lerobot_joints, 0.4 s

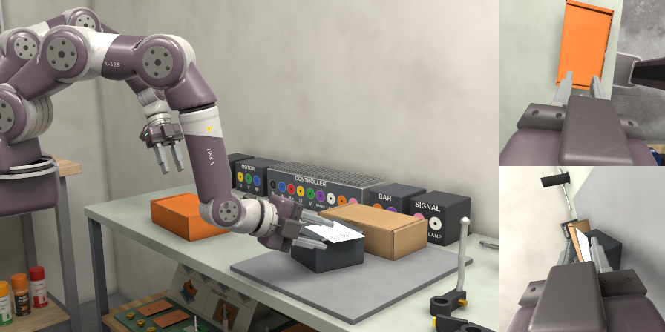R joints 43 51 33 85 -35 -60 96, 537 -478 110, 91 -17 -37, -36 7 -93, 35. L joints 3 41 18 83 -140 -47 57, 515 111 153, 0 -47 -88, -100 0 -1, 36. Torso joints 808. Base. Camera -153 -1247 464, 55 81 -21, 82 -57 -3
{"right_j1.pos": 42.6, "right_j2.pos": 51.4, "right_j3.pos": 32.7, "right_j4.pos": 85.4, "right_j5.pos": -34.8, "right_j6.pos": -59.8, "right_j7.pos": 96.4, "right_grip.pos": 37, "left_j1.pos": 3.4, "left_j2.pos": 41.4, "left_j3.pos": 17.7, "left_j4.pos": 82.7, "left_j5.pos": -140.3, "left_j6.pos": -47.1, "left_j7.pos": 56.6, "left_grip.pos": 38, "t1.pos": 808.3, "forward.pos": 0.0, "left.pos": 0.0, "turn_left.pos": 0.0}

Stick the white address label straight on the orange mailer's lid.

{"right_j1.pos": 40.4, "right_j2.pos": 63.9, "right_j3.pos": 30.8, "right_j4.pos": 72.6, "right_j5.pos": -31.8, "right_j6.pos": -66.9, "right_j7.pos": 96.8, "right_grip.pos": 37, "left_j1.pos": 3.4, "left_j2.pos": 41.4, "left_j3.pos": 17.7, "left_j4.pos": 82.8, "left_j5.pos": -140.3, "left_j6.pos": -47.1, "left_j7.pos": 56.6, "left_grip.pos": 38, "t1.pos": 808.4, "forward.pos": 0.0, "left.pos": 0.0, "turn_left.pos": 0.0}
